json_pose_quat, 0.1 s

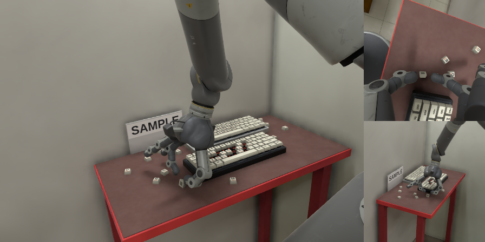R 556 -36 27, 11 34 -93, 99 -1 12, 29, tips 0 -27 158, 30 124 157, 0 25 160, -30 124 157. Camera 44 319 443, 75 -55 -38, -61 -79 -8
{"arm": {"position": [0.556, -0.036, 0.027], "rotation": [0.081, -0.692, -0.698, -0.163], "gripper": 0.029, "thumb": [0.000, -0.027, 0.158], "index": [0.030, 0.124, 0.157], "middle": [0.000, 0.025, 0.160], "ring": [-0.030, 0.124, 0.157]}}

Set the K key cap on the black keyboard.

{"arm": {"position": [0.556, -0.037, 0.012], "gripper": 0.019, "thumb": [0.000, -0.023, 0.158], "index": [0.030, 0.124, 0.158], "middle": [0.000, 0.020, 0.160]}}
